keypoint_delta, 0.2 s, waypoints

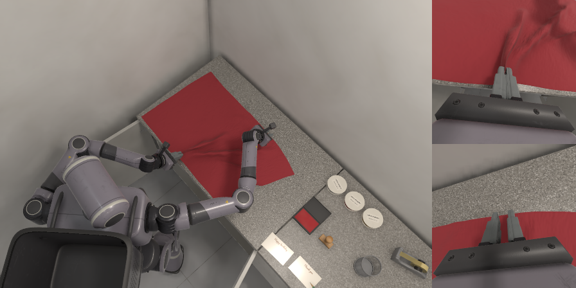R 232 1579 730, 49 76 43, 61 5 -79, 18. L -199 1583 623, 57 68 46, 63 0 -78, 3. Camera 2509, -1 92 39, 100 1 0

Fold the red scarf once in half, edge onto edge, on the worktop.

R474496539477498529516506478 L500500500497500504503500497
